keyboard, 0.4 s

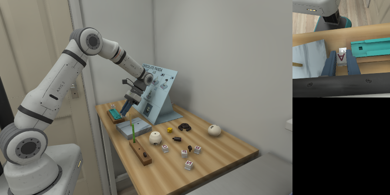R -144 369 828, -57 75 -33, -43 6 90, 19. Camera 430, -2 33 94, 100 5 0

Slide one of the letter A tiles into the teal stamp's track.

> a15 f10 s10 i3 j1 x19
